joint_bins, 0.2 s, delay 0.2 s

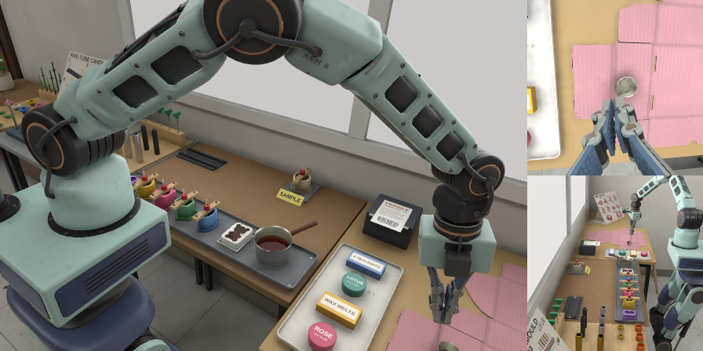R joints 81 51 26 84 -32 42 -60, 291 -557 121, 5 -15 -99, 28 -95 16, 2. Torso joints 421. Base. Camera -229 -519 634, 72 47 -52, 56 -83 3

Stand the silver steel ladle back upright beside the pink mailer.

128 128 128 128 128 128 128 1 128 128 128 128
